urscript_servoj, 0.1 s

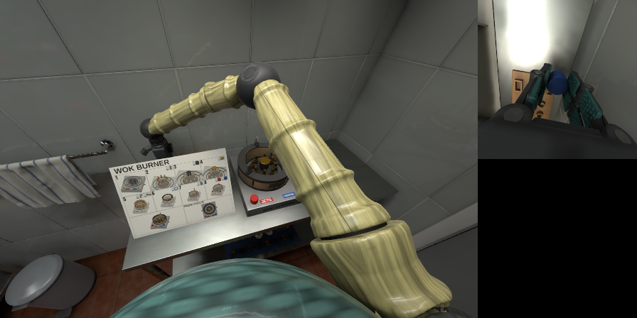R joints 109 -6 55 76 -65 -59 -22, 771 260 82, 10 2 -99, 99 6 10, 32. Torso joints 676. Base. Camera 131 -11 679, 72 -11 -69, -16 -99 0
servoj([1.9094, -0.1109, 0.9609, 1.3339, -1.1314, -1.0223, -0.3807])
rq_move(181)
set_torso([0.676])
set_base([0.000, 0.000, 0.0000])

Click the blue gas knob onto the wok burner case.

servoj([1.9487, -0.0246, 0.9564, 1.4116, -1.1299, -1.0218, -0.4046])
rq_move(255)
set_base([0.000, 0.000, 0.0001])
